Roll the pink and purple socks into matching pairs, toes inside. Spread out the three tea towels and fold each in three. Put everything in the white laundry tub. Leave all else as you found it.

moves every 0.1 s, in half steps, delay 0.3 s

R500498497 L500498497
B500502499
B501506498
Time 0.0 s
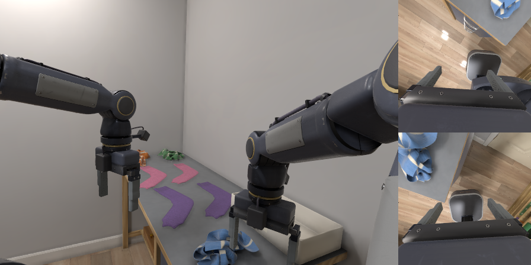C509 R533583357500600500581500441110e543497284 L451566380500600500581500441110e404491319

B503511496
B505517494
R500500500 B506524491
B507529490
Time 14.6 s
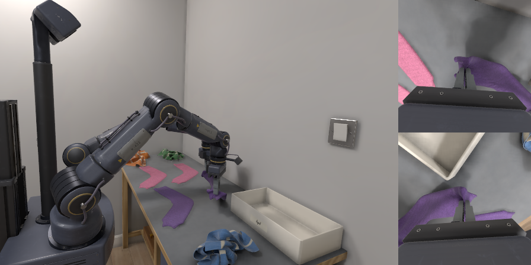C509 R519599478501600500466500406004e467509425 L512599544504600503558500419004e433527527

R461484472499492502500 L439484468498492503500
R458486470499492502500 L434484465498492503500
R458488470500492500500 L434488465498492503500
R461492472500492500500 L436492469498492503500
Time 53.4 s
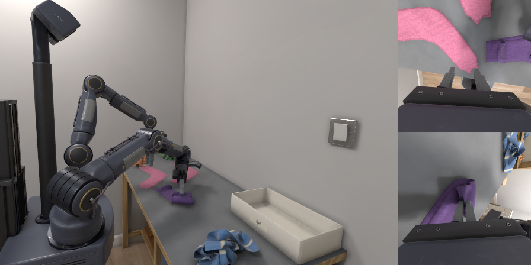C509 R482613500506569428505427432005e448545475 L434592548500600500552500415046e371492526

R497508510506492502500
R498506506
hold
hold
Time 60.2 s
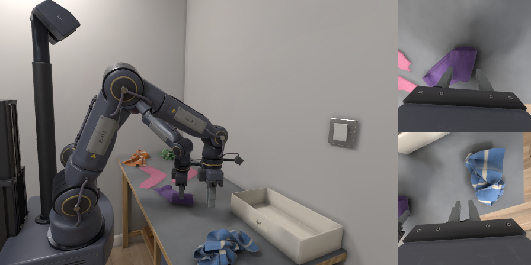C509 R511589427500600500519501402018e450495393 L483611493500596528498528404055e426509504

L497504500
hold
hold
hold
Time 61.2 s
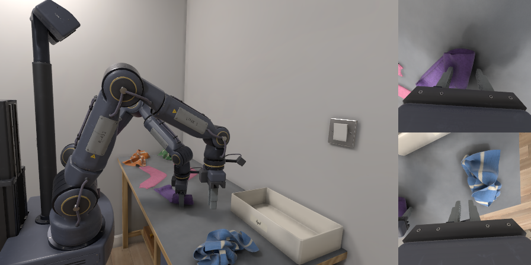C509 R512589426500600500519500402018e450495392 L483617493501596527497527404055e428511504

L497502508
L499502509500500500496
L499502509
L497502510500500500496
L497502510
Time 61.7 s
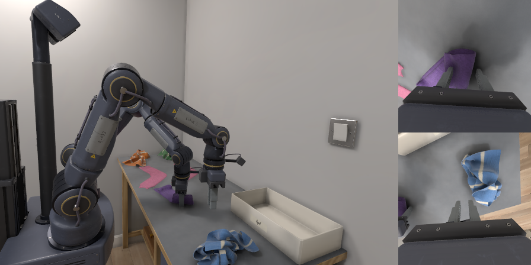C509 R512589426500600500519500402018e450495392 L483617494501596528497528404054e428511504

L499502509500500500496
hold
L499500502500500500496
L499500502
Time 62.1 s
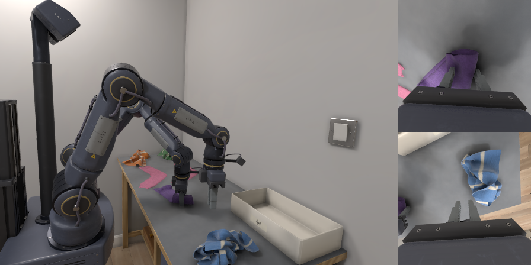C509 R512589426500600500519500402018e450495392 L483618496501596528497528404043e428511505

L497500500498500499496
L497500500
L498500499500500500496
hold
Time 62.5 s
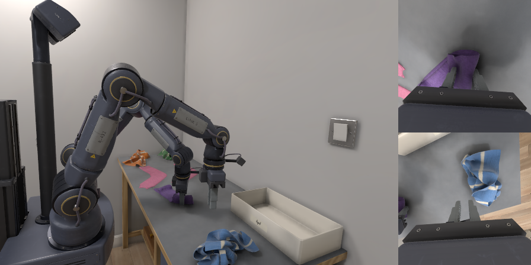C509 R512589426500600500519500402018e450495392 L483618496500596528497528404035e428511505

L498500499500500500496
L497500500
L497500500498500499496
hold
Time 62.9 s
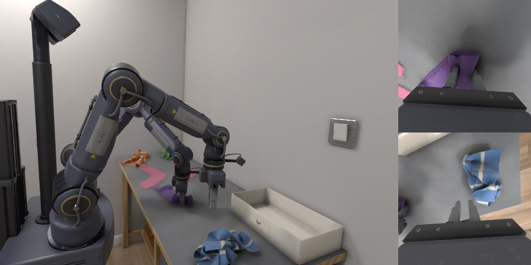C509 R512589426500600500519500402018e450495392 L483618496500596528497528404028e428512505

L498500499500500500496
hold
L498502499500500500496
hold
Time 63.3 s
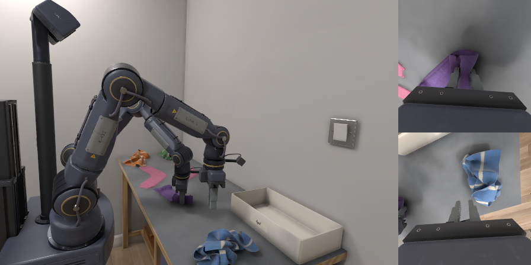C509 R512589426500600500519500402018e450495392 L483618496501596528497528404021e428511505

L498502499498500499496
hold
L497502500498500499496
hold
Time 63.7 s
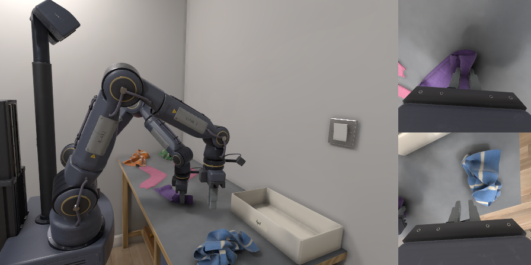C509 R512589426500600500519500402018e450495392 L484618496501596528497528404016e428511505

L497502498499500502496
hold
L498502499498500499496
L498502499498500499500
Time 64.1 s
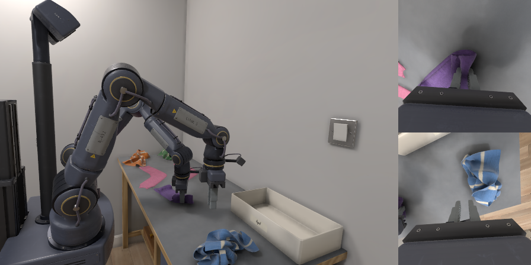C509 R512589426500600500519500402018e450495392 L483618496501596528497528404014e428511505

L497502498499500502505
hold
hold
L498502499498500499500
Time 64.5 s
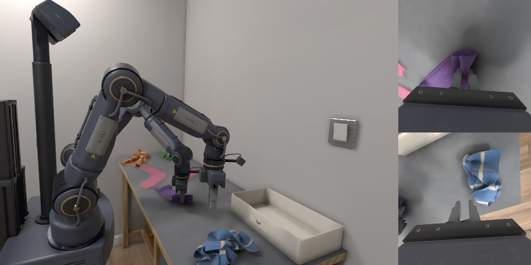C509 R512589426500600500519500402018e450495392 L483618496501596528497528404013e428511505

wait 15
L497502498500500500490
hold
hold
L498502499497500500500
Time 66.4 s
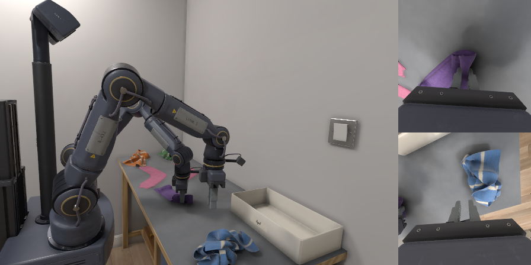C509 R512589426500600500519500402018e450495392 L483617496501596528497528404013e428511505

hold
L497502498498500499495
L497504498498500499495
L497504498497500500495
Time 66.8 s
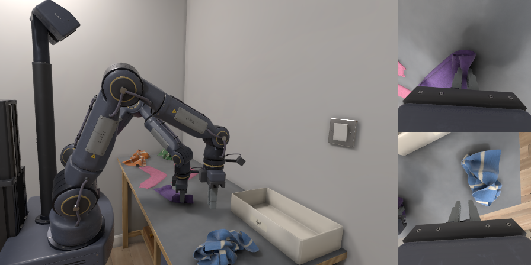C509 R512589426500600500519500402018e450495392 L484617496501596528497528404011e428511505

L498502499499500502500
hold
hold
hold
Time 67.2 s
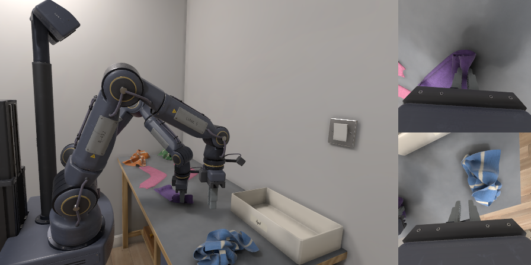C509 R512589426500600500519500402018e450495392 L484617496501596528497528404011e428511505

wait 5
L498496499496498499500
L497488500491496499500
L498478503484494498500
L496470505481492499500
L497470508477488498500
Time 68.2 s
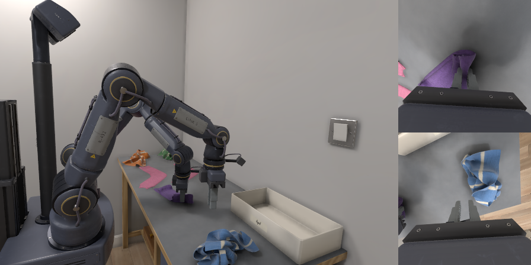C509 R512589426500600500519500402018e450495392 L484616496500597526499526403011e427511506

L493474510475484497500
L492478511475482497500
L493480513476482495500
L492482514476482495500
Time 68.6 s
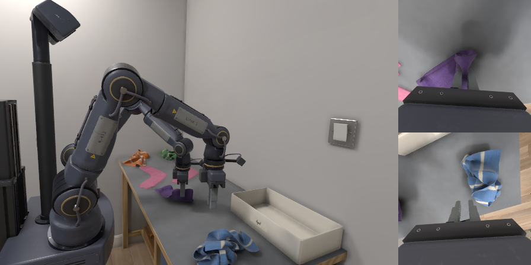C509 R512589426500600500519500402018e450495392 L483610498500600509508509401011e421508515

L489486515475482497500
L489490515475484497500
L491492516476484495500
L492494514476482492500
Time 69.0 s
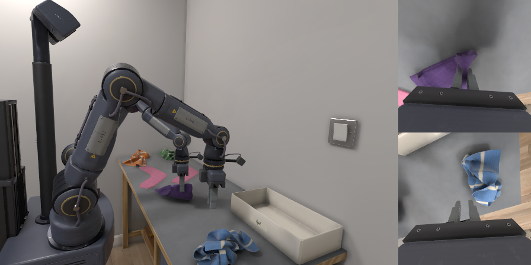C509 R512589426500600500519500402018e450495392 L481607501503600492521491403011e415507524

L489498515477480491500
L489500515480478490500
L488500513480480490500
L487498515480480490500
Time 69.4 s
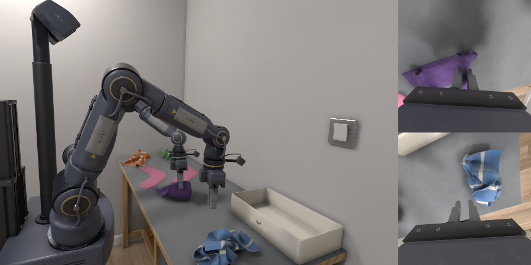C509 R512589426500600500519500402018e450495392 L480606504511596475532473409011e409507533

L487500515478478489500
L487500515480480490500
L487500515480480490500
L485502514479480488500
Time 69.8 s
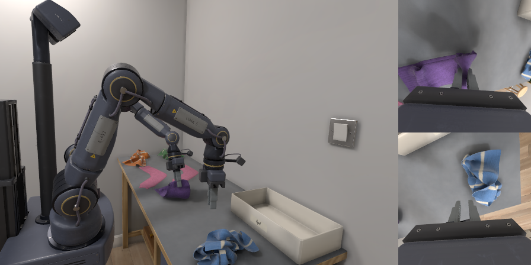C509 R512589426500600500519500402018e450495392 L478606507522590464543457420011e401507539

L484504515479482488500
L484510515481482486500
L485514514482482484500
L485518514482484484500
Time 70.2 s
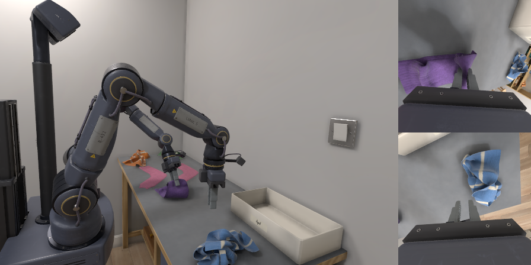C509 R512589426500600500519500402018e450495392 L475607511536582455549443435011e393510547

L485518514483486485500
L489514509487488491500
L493508507492492494500
L496504502495496496500
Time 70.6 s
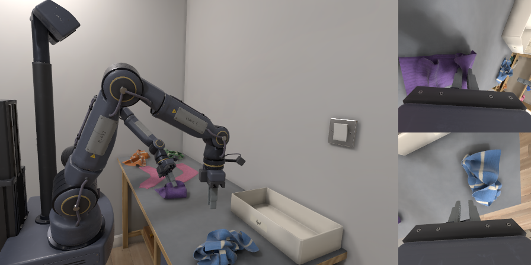C509 R512589426500600500519500402018e450495392 L472611514550571450549430449011e385518558

hold
hold
hold
hold
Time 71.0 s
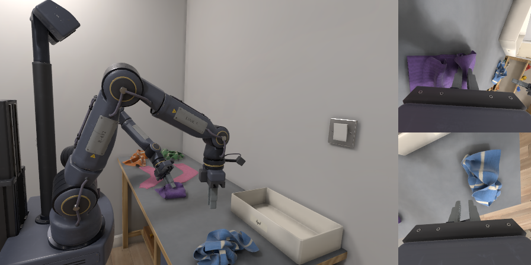C509 R512589426500600500519500402018e450495392 L471612515554568449549426453011e382521561

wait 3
L496504499500502500500
L492508501500506500500
L489510502500508500500
L489508502500506500500
L493504500500504500500
hold
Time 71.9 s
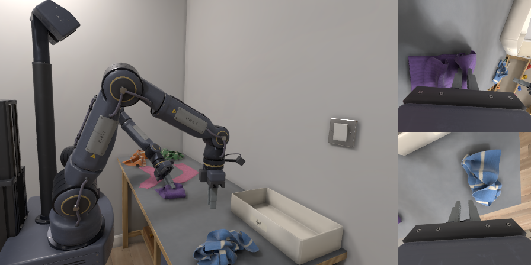C509 R512589426500600500519500402018e450495392 L470613516552568448548427452011e382523562

hold
hold
L500496497499500502514
L502492497
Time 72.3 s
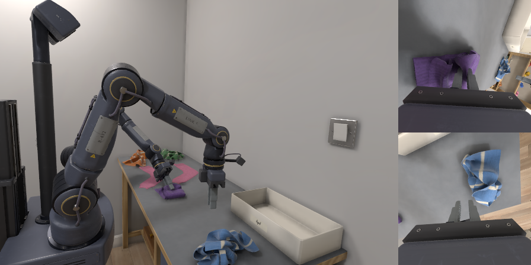C509 R512589426500600500519500402018e450495392 L469614516551568447546427450011e382523562

hold
L498498499500500500500
hold
hold
hold
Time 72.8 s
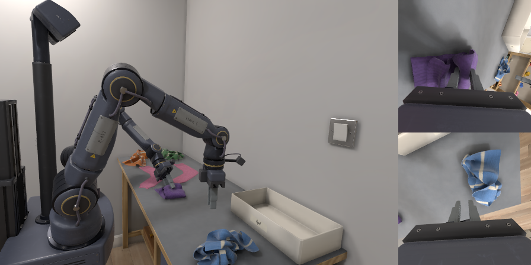C509 R512589426500600500519500402018e450495392 L469614515550568447547427450025e382522561

hold
L495498504
L490496510502500501500
L483490517505500504500
L479484519508500506500
L480474518512500511500
L483468513515500516500
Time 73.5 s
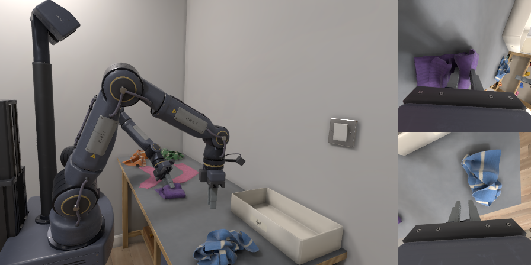C509 R512589426500600500519500402018e450495392 L468613517549569447548428450025e380520560

L494464505519500518500
L500464500522500521500
L505466494524500522500
L507470490525500523500
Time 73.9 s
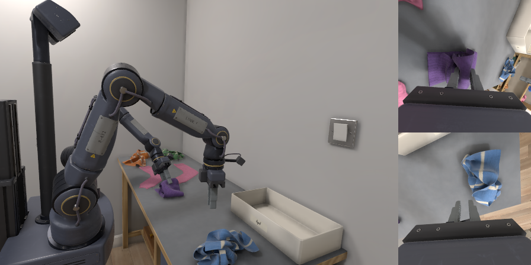C509 R512589426500600500519500402018e450495392 L464608521542578455554438443025e381508550

L511480488525500523500
L509488487524500522500
L512494484524500522500
L515498483524500522500
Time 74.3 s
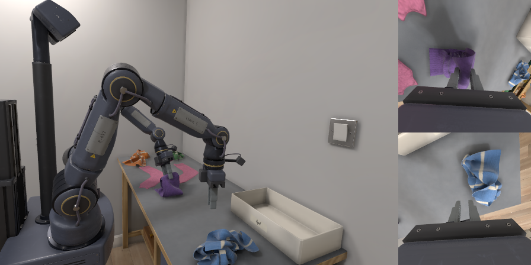C509 R512589426500600500519500402018e450495392 L466601519526592472563462433025e387500537

L517500480525500523500e558506471
L518500478524500522500
L519498477523500519500
L518498478522500518500
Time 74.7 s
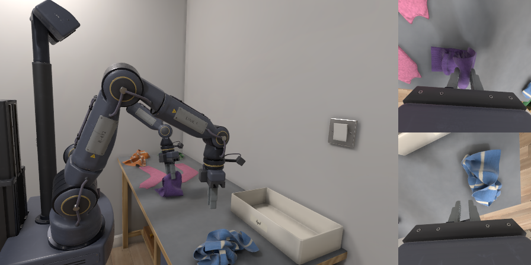C509 R512589426500600500519500402018e450495392 L469600516512598487568482428025e398500530

L515498483515500513500
L509498487510500510500
hold
hold
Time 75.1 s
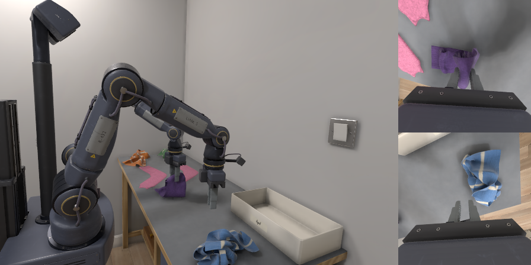C509 R512589426500600500519500402018e450495392 L473600511497600504569504427025e409502523

hold
hold
hold
hold
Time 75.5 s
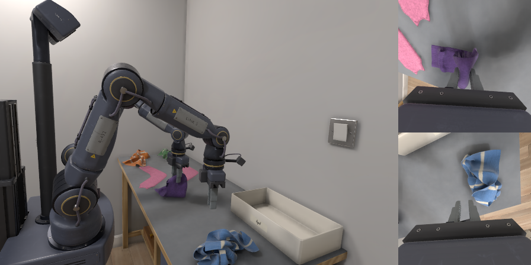C509 R512589426500600500519500402018e450495392 L474600510494600507568509428025e411503521

hold
L500498500500500500490
L499500502495500496490
L496500502491500491490
L494502505488500486500
L492504504483500483490
L492506504477500481493
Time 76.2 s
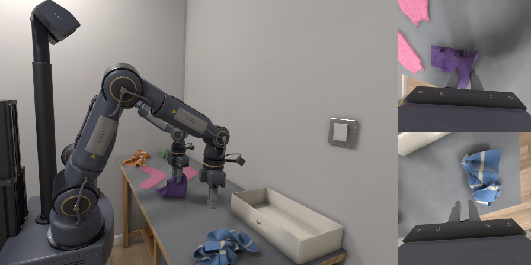C509 R512589426500600500519500402018e450495392 L474600511496600504569506427025e409502523

L494506505475500480500
L493508507475500477500
L491508506476500475500
L491508506476500478500
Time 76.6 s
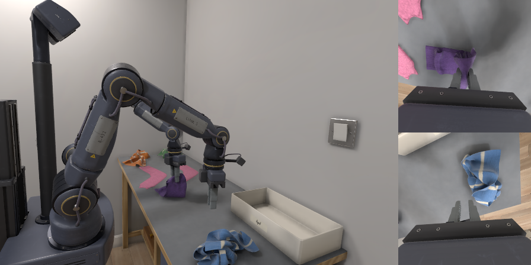C509 R512589426500600500519500402018e450495392 L473601511509599490568487428015e401501530

L493508507476500478500
L494510505475500477500
L493512507475500477500
L493514507475500477500
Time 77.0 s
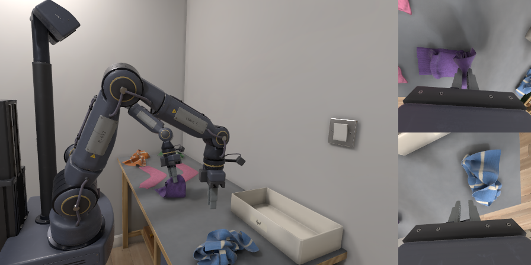C509 R512589426500600500519500402018e450495392 L472603513525593473564463432011e393503539

L493514507476500475500
L491516506478500476500
L490518507476500478500
L490520507476500478500
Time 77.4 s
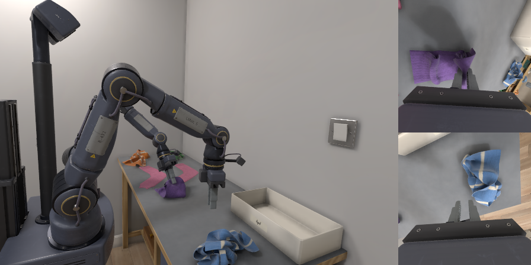C509 R512589426500600500519500402018e450495392 L470606514540581457555441442011e385511552

L491520509480500480500
L493518507483500485500
L495512504490500490500
L497506500495500494500
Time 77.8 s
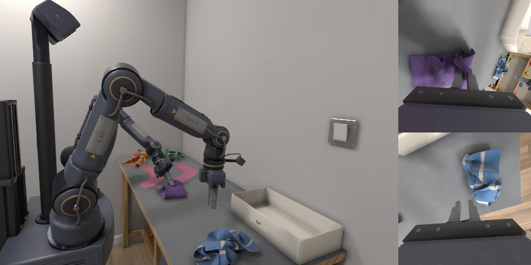C509 R512589426500600500519500402018e450495392 L469611516553564444544423453011e376528566

hold
hold
L498498499
hold
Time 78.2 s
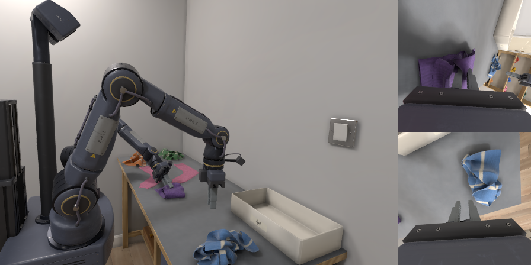C509 R512589426500600500519500402018e450495392 L468613517556557440539418459011e373535570

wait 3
L502490494500500500540
L507484490500500500540
L507482490500500500540
L506484492500500500535
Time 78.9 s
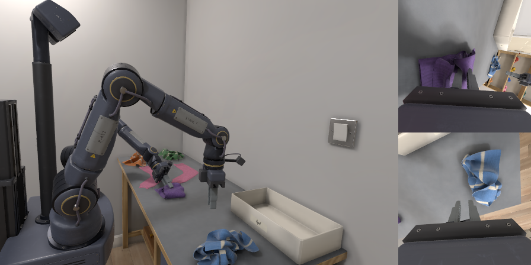C509 R512589426500600500519500402018e450495392 L468613517556557440539418459011e373534569

L503486492
L503488492
hold
hold
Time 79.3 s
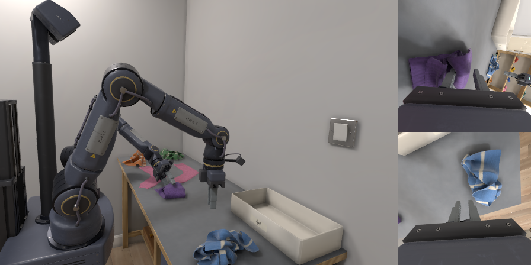C509 R512589426500600500519500402018e450495392 L470610515556557440540418458051e374531568

hold
hold
hold
hold
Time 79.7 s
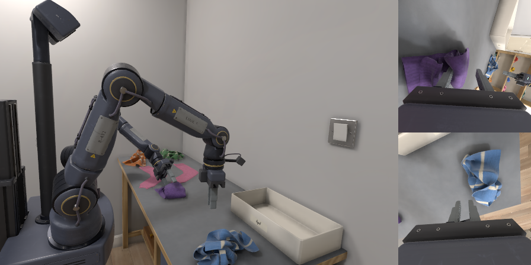C509 R512589426500600500519500402018e450495392 L470609515556557440540418459055e375531568

L500498500
L497498500
L494498505
L487496511
L482494519
L476488522504500501500
L474480526510500507500
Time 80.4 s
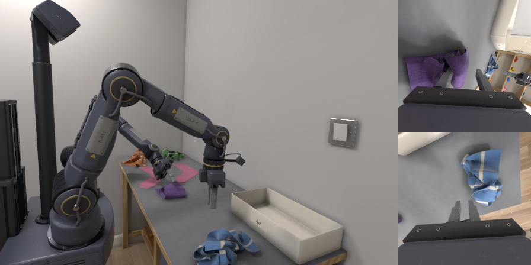C509 R512589426500600500519500402018e450495392 L469608516556557440540418459055e373530568

L475474521515500513500
L482474514517500517500
L491474506519500518500
L499476502520500520500
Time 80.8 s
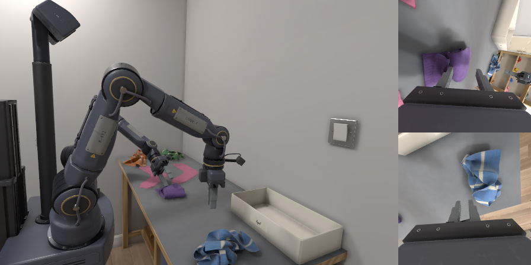C509 R512589426500600500519500402018e450495392 L464605522553564444544423453055e369521562

L501476498522500521500
L502478494524502522500
L503482492524500522500
L505490494524500522500
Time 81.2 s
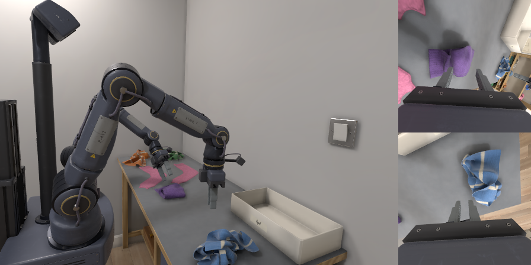C509 R512589426500600500519500402018e450495392 L463600522542579455554438443055e374508550

L507494493524500522500
L507500490524500522500
L509502487522500521500
L515502483522500521500
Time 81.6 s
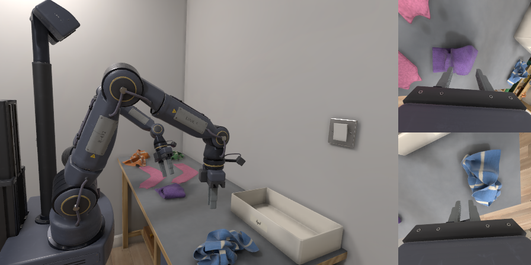C509 R512589426500600500519500402018e450495392 L464597521528591470562459433055e382502541

L517502480524500522500e558506481
L519502477524500522500
L520502475522500521500
L520502475522500518500
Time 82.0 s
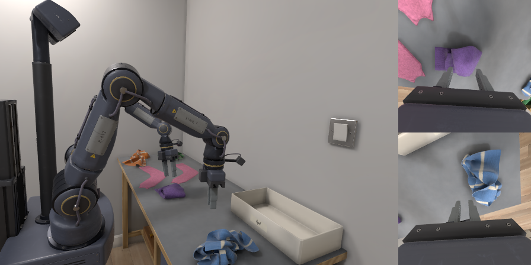C509 R512589426500600500519500402018e450495392 L467598518512598487567482428055e393501536

L518502478518500516500
L515502483513500512500
L508500489509500509500
L502500494
